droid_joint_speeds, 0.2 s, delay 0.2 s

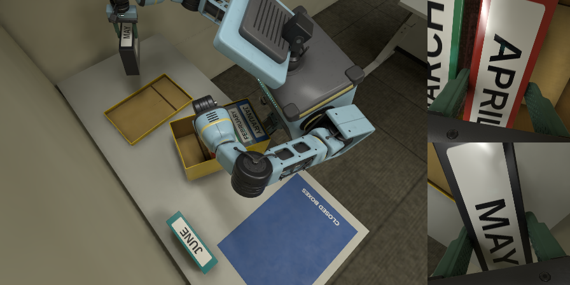R joints 138 58 -93 64 91 -104 -69, 559 -523 317, 10 -3 -100, 96 -26 10, 59. L joints 131 10 -105 106 -72 75 -1, 378 -15 144, -11 0 -99, 99 -2 -11, 65. Torso joints 416. Base. Camera 566 439 1022, -19 -42 -89, -92 39 1

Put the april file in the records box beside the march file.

[0.10, 0.06, -0.04, 0.96, 0.34, -0.02, 0.81, 0.59, 0.21, 0.13, 0.20, 0.03, 0.25, 0.22, -0.07, 0.41, -0.001, 0.000, 0.000, 0.00]
